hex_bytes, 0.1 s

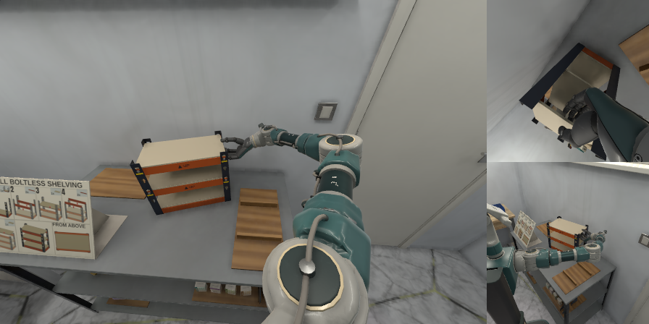R -96 381 647, -97 -22 -2, -23 97 7, 26, tips 15 27 124, 21 67 126, 4 67 126, -12 68 121, -28 70 109. Base. Head -58 36. Camera 663, 0 60 80, 100 0 0

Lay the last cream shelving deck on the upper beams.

7D97DF782800800800B818007ED8068008148007F981A8008008138007FF81C801800800800800800
